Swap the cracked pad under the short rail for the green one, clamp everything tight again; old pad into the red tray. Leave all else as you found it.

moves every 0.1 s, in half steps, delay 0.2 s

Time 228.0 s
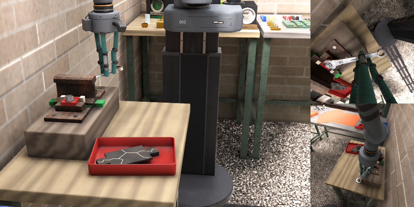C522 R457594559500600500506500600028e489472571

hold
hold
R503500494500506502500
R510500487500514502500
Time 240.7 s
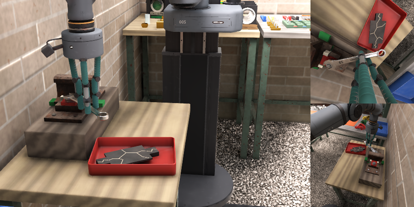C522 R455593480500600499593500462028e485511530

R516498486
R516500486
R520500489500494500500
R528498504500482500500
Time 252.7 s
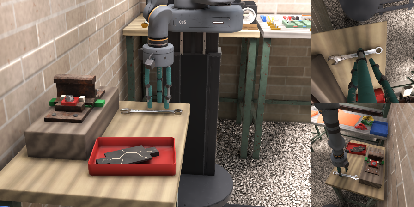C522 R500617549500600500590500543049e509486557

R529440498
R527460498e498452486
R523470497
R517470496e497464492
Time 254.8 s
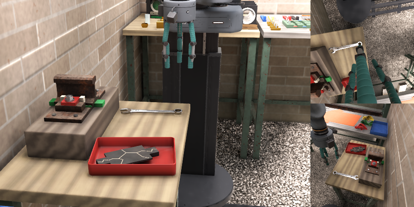C522 R518584547500600500590500543069e535459571

done
